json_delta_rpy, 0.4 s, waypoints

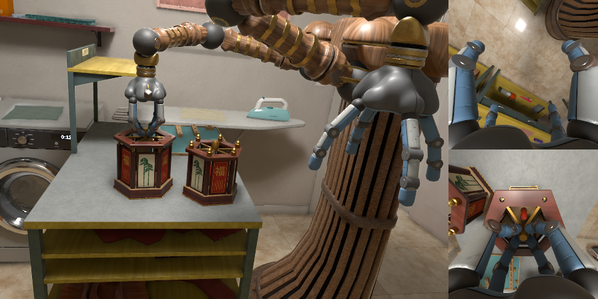R 712 135 205, -2 -1 -100, 86 -51 -1, 16, tips 0 -18 176, 18 0 176, 0 18 176, -18 0 177. L 202 656 340, 0 0 -100, 0 -100 0, 195, tips 0 110 179, 110 0 179, 0 -110 179, -110 0 179. Base. Camera 511 1218 544, -6 -94 -33, -99 2 10

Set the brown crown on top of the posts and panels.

{"right": {"position": {"x": -0.4, "y": 0.3, "z": -9.3}, "grip": 0.01, "thumb": {"thumb_x": 0.0, "thumb_y": 23.8, "thumb_z": -16.7}, "index": {"index_x": -33.7, "index_y": -0.2, "index_z": -23.9}, "middle": {"middle_x": -0.8, "middle_y": -32.9, "middle_z": -23.9}, "ring": {"ring_x": 35.0, "ring_y": -3.0, "ring_z": -26.0}}, "left": {"position": {"x": -0.2, "y": 0.0, "z": 0.0}}, "base": {"forward": -0.1, "left": 0.0, "turn_left": 0.0}}
